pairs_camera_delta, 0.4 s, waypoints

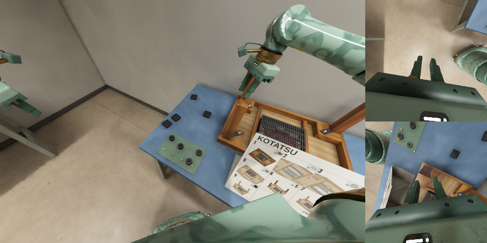R 248 -121 486, -17 65 74, -13 -76 64, 33. L -493 -37 399, -10 48 87, 87 47 -16, 21. Base. Head -15 50. Camera 640, 0 -64 -77

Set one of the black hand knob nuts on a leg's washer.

R: position x=-128 y=+25 z=+21 rotation rx=-0.5 ry=-9.2 rz=-7.8 grip=+5 | base forward=+0 left=+0 turn_left=+0.0
